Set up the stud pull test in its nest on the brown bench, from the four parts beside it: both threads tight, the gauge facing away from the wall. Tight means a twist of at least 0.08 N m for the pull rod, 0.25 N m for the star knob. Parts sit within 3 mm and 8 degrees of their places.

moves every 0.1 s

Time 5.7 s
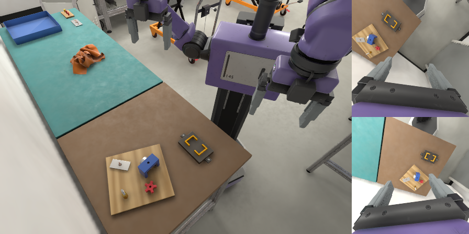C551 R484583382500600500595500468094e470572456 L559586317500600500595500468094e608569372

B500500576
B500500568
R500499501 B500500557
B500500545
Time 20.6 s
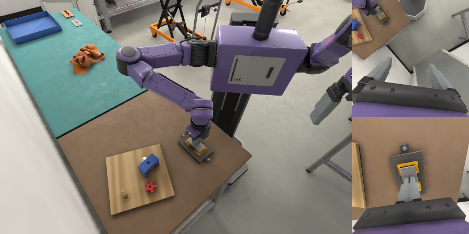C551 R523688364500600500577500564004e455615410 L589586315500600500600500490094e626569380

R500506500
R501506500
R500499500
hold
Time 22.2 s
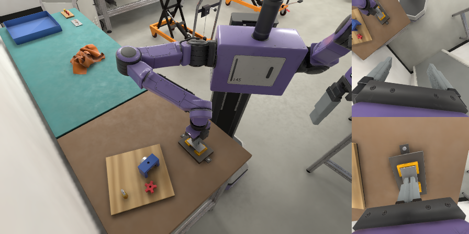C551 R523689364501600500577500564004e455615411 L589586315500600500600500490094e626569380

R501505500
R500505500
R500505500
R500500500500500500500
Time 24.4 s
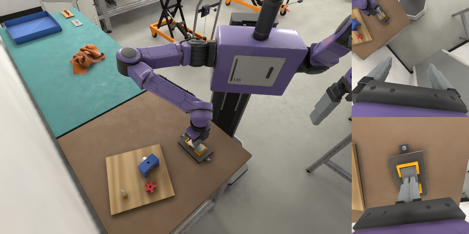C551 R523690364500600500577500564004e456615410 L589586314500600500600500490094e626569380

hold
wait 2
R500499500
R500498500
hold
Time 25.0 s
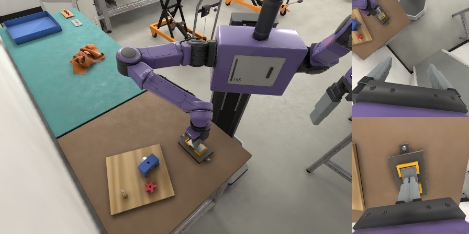C551 R523690364500600500577500564004e456615410 L589586315500600500600500490094e626569380

R499499500500501500500
R499502500
R499503500
R500504500
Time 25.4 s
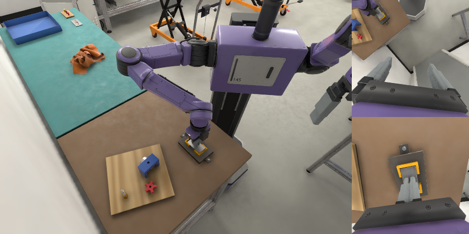C551 R523690364500600500578500563004e456615410 L589586315500600500600500490094e626569380

R500500500
hold
hold
hold
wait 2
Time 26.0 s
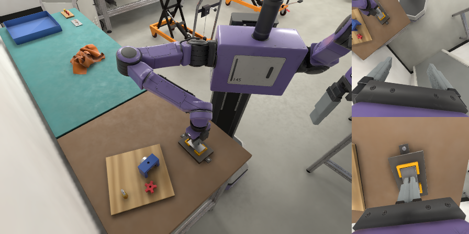C551 R523690364500600500578500563004e456615410 L589586315500600500600500490094e626569380

hold
R500499500
R500498500
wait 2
R499501500
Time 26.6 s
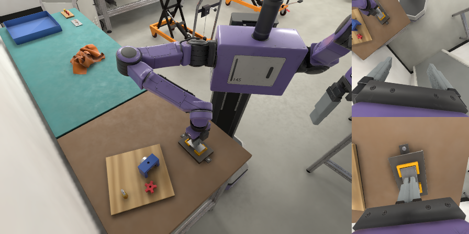C551 R523690364500600500578500563004e456615410 L589586315500600500600500490094e626569380

R499502500
R499504500
R500504500
R500500500
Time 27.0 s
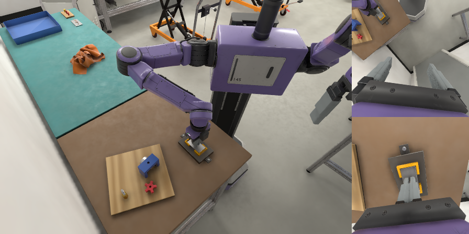C551 R523690364500600500578500563004e456615410 L589586315500600500600500490094e626569380

hold
hold
hold
hold
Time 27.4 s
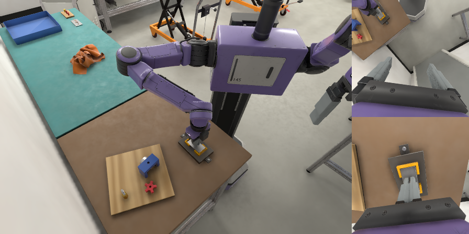C551 R523690364500600500578500563004e456615410 L589586315500600500600500490094e626569380

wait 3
R499499500
R499499501499499500500
hold
R500501501
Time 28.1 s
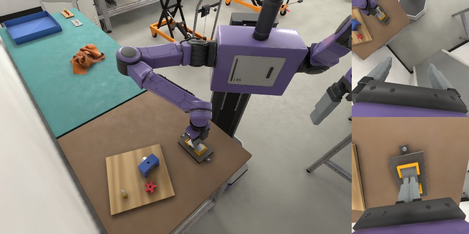C551 R523690364500600500577500564004e455615411 L589586315500600500600500490094e626569380

R500502500
R501503500
R501504499
R501504499
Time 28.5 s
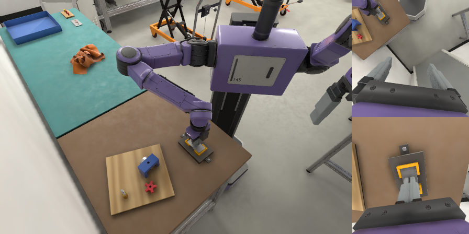C551 R523691364500600500577500564004e456615410 L589586315500600500600500490094e626569380

R501503499
hold
hold
R500501500
hold
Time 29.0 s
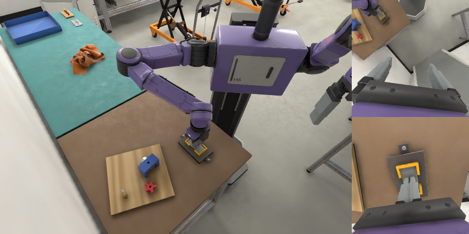C551 R523691364500600500577500564004e456615409 L589586315500600500600500490094e626569380

hold
R500499500
hold
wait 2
R500500500500500500532
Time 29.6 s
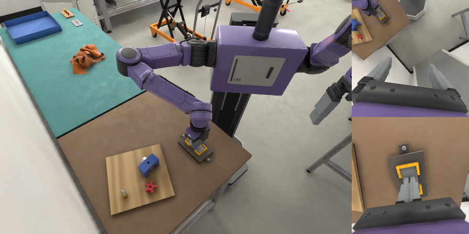C551 R523691364500600500577500564004e456615410 L589586315500600500600500490094e626569380

hold
hold
hold
R500496500
R500484500
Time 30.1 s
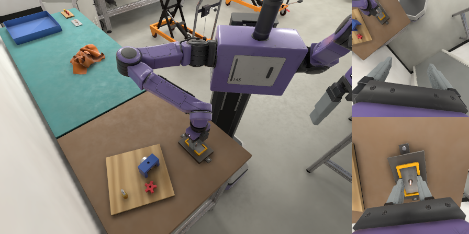C551 R523691364500600500577500564036e456615410 L589586315500600500600500490094e626569380

R497472497500497500500
R488467490500488500500
R475469480500477500500
R460476468501463500500
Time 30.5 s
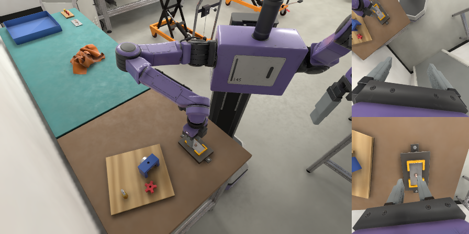C551 R518680359500600499565500576036e455613413 L589586315500600500600500490094e626569380

R448481459500453501500
R442487454500446501500e499506502
R440489453500444501500e500505498
R440489452500444501500e502505491
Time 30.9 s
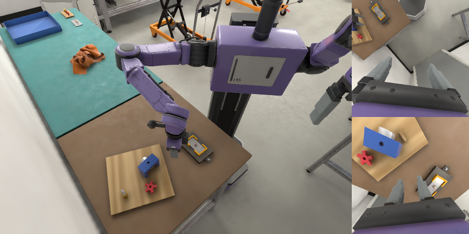C551 R498675343500600500506500600036e454614415 L589586315500600500600500490094e626569380

R440489452500444501500
R440489452499444501500
R440490452499443500500
R439490452499444500500
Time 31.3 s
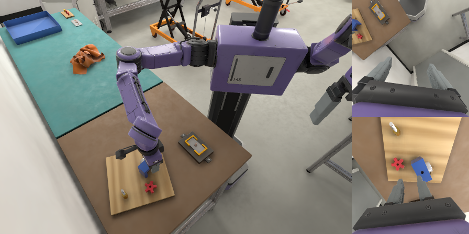C551 R477671327501600500442500581036e456615409 L589586315500600500600500490094e626569380

R441490453499445501500
R445493456499449501500e519507465
R453498462499455501500
R464507471499466501500
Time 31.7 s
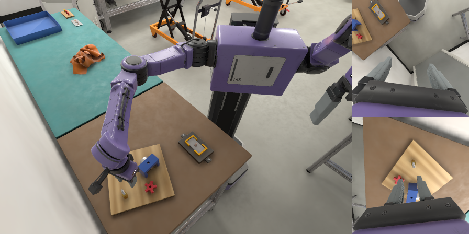C551 R458668312501600501406501534036e462616397 L589586315500600500600500490094e626569380

R476513480499476501500
R487514489
R495512495499495501500
R499507499
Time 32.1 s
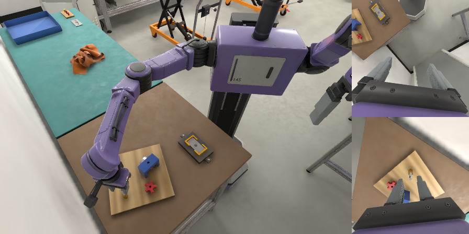C551 R453673308501600500402501519036e467619390 L589586315500600500600500490094e626569380

R500505500
hold
hold
hold
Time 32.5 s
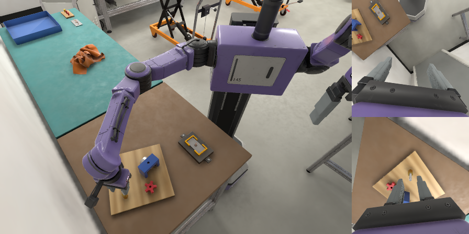C551 R453674308500600500402500519036e466619391 L589586315500600500600500490094e626569380

R501511501
R500521502500501500500
R500531502
R499532501
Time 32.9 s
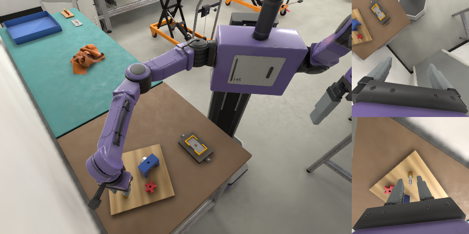C551 R453681308500600500402500520036e466621391 L589586315500600500600500490094e626569380

R500533500
R500531500
R500525500
R500518500
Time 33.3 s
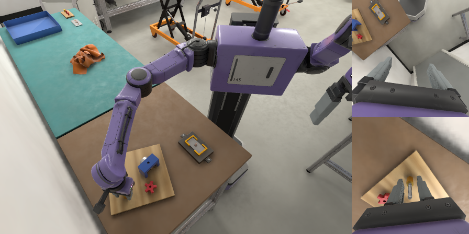C551 R453692308500600500402500520036e467625390 L589586315500600500600500490094e626569380

R501509500
R501504500
hold
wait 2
R500500500500500500464
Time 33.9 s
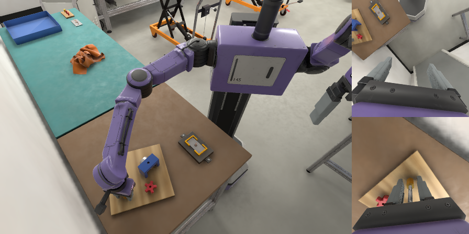C551 R453693308500600500402500520036e467626390 L589586315500600500600500490094e626569380

hold
hold
hold
R500490500
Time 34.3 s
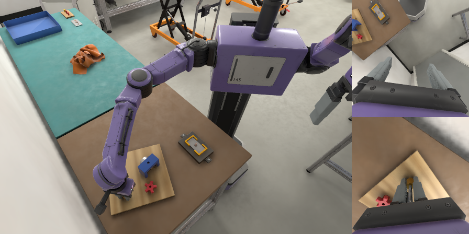C551 R453693308500600500402500520019e467626390 L589586315500600500600500490094e626569380

R500474500e498493503
R502459501500499500500e495488506
R505454504500497500500
R516461513500491500500
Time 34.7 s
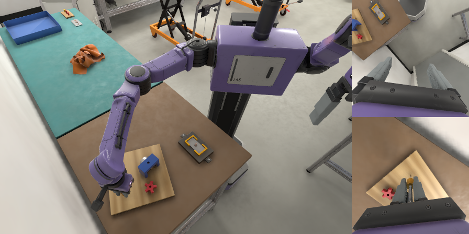C551 R454682309500600500402500519019e465622392 L589586315500600500600500490094e626569380

R532472525500482500500
R548484538501473500500
R559492547501467500500
R565497552501464500500
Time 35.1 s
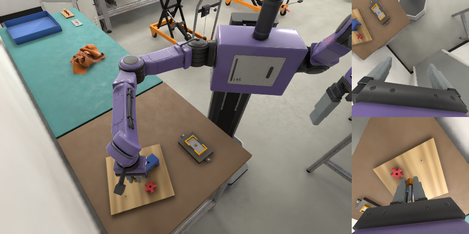C551 R467675319499600499400499491019e458619403 L589586315500600500600500490094e626569380

R567500553501462499500e486504532
R568501553502462499500e490505525
R567501552502462499500
R567501552502462500500
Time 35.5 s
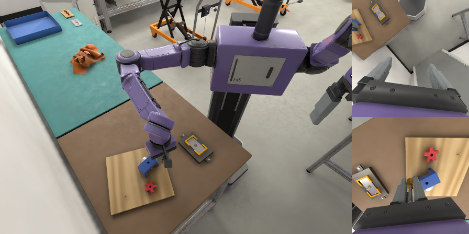C551 R491674338499600499415499448019e454620414 L589586315500600500600500490094e626569380

R567501553501462500500
R565503552501463500500
R561505548501466499500
R550512539501471499500
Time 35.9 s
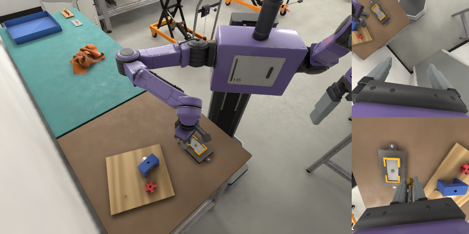C551 R513675356499600499445498416019e454620415 L589586315500600500600500490094e626569380

R537520528501479499500
R522524517501487499500e502510491
R510520509
R503512503
